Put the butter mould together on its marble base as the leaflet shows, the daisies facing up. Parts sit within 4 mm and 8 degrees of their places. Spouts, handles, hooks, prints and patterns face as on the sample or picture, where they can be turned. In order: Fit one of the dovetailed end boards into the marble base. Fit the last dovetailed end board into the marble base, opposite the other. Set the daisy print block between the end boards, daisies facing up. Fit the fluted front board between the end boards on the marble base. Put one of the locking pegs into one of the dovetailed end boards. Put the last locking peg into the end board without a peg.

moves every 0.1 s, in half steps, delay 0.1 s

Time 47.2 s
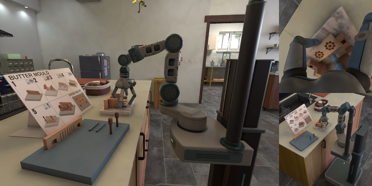C514 R474566467495600502400495506059t500461657i625500637m500539657r375500638e546481456

R561482500499500496500
R587496502498500493500
R594504501498500493500
R571514501497500495500
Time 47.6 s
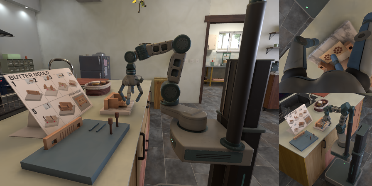C514 R490564467498600501400498507060t500461658i625500638m500540657r376500638e560483456

R534526500
R502528501
R485516502
R479504502
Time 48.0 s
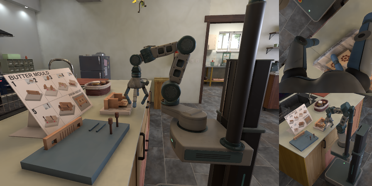C514 R493568467499600500400499507060t500461658i625500638m500540657r376500638e561483456

R472500502
R466500502
R460500500
R460500502
